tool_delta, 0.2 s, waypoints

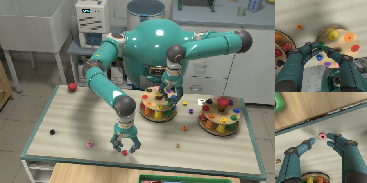R -39 873 663, -1 100 1, -94 -1 33, 30, tips 0 -24 145, 12 23 147, -12 23 146. L 149 797 871, 0 100 0, -92 0 38, 10, tips 0 14 145, 12 -12 146, -12 -13 146. Base. Camera 920, 1 65 76, 100 -1 0

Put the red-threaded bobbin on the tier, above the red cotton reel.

R500500504500500500501t500500500i500500500m500500500 L497503502500500500490t500494497i500504498m500506498 B500500500
